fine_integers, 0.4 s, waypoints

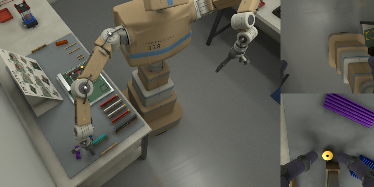R 368 -605 31, 0 -1 -100, -98 -20 0, 30, tips 0 -24 146, 0 23 147. L 369 254 360, 0 0 -100, 0 -100 0, 126, tips 0 75 146, 0 -74 147. Base. Camera 813 -481 1388, -42 20 -88, 43 90 0
36815,-60490,3104,24318,-19809,32,2999,0,-2364,14593,0,2295,14672,36906,25393,36027,-31403,20,23,12610,0,7456,14602,0,-7404,14656,0,0,0

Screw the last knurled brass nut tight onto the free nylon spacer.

36849,-60419,2371,24332,-19811,76,3009,0,-2305,14591,0,2265,14665,36891,25407,36035,-31407,16,7,12610,0,7456,14602,0,-7404,14656,20,4,3
